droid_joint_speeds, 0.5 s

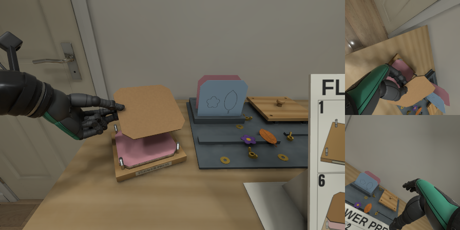R joints 136 84 -56 118 -93 91 -147, 449 -341 337, 43 0 -90, 90 0 43, 96, tips 15 -12 123, 21 106 124, 4 106 125, -13 107 122, -28 104 102. L joints 149 71 -116 125 97 -47 157, 557 120 141, 44 -88 -19, -33 -35 88, 0, tips 15 -40 124, 24 -54 125, 8 -53 125, -10 -43 56, -22 -42 51. Torso joints 111. Base. Head -1 13. Camera 237 -2 320, 86 -1 -52, -1 -100 0

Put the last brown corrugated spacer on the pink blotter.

[0.00, 0.00, 0.00, 0.00, 0.00, 0.00, 0.00, 0.00, 0.000, 0.000, 0.000, 0.000, 0.000, 0.000, 0.000, 0.000, 0.000, 0.000, 0.000, 0.000, 0.000, 0.000, 0.000, -0.24, -0.06, 0.06, -0.39, 0.70, -0.31, -0.24, 0.99, 0.000, 0.000, 0.000, -0.001, 0.000, 0.002, -0.002, 0.001, 0.000, 0.000, 0.000, 0.000, 0.000, 0.000, 0.000, 0.000, 0.000, 0.000, 0.000, 0.00, 0.00]
